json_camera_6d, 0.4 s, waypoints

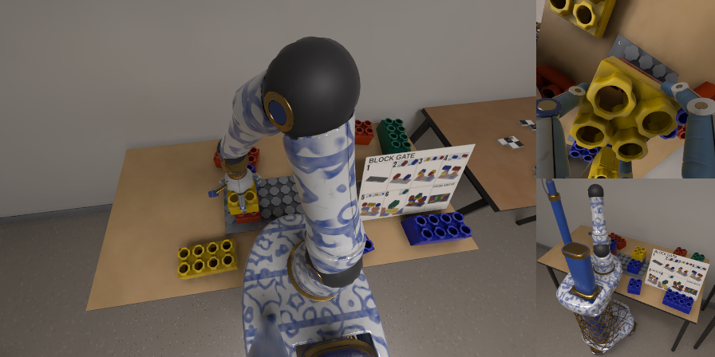R -91 54 729, -1 50 87, -15 -86 49, 109, tips 0 -60 147, 56 31 147, -56 32 147. Base. Head -8 60. Camera 859, 0 -50 -86
{"arm": {"position": [-0.091, 0.054, 0.729], "rotation": [-0.988, 0.128, -0.085, -0.153, -0.859, 0.489], "gripper": 0.109, "thumb": [0.000, -0.060, 0.147], "index": [0.056, 0.031, 0.147], "middle": [-0.056, 0.032, 0.147]}, "base": [0.000, 0.000, 0.000], "head": [-0.141, 1.046]}

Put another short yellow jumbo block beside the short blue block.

{"arm": {"position": [-0.087, 0.073, 0.774], "rotation": [-0.989, 0.128, -0.079, -0.150, -0.857, 0.493], "gripper": 0.094, "thumb": [0.000, -0.048, 0.147], "index": [0.037, 0.023, 0.147], "middle": [-0.037, 0.023, 0.148]}, "base": [0.000, 0.000, 0.000], "head": [-0.142, 1.046]}
